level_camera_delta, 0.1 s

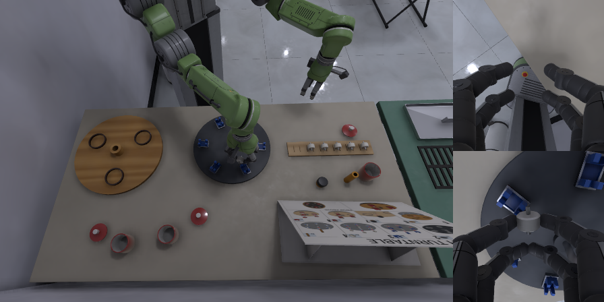R 35 702 319, 4 100 0, -91 4 41, 21, tips 18 -18 146, 18 19 146, -18 6 142, -18 -7 142. L 314 690 591, 0 100 0, -55 0 -83, 34, tips 18 25 146, 18 -25 146, -18 -25 147, -18 25 147. Base. Camera 774, -3 90 43, 100 3 0

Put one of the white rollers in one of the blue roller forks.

R442504490500513504485t500510496i500486495m500498499r500502499 L500500500500500500501t500501500i500500500m500501499r500499499 B500500500
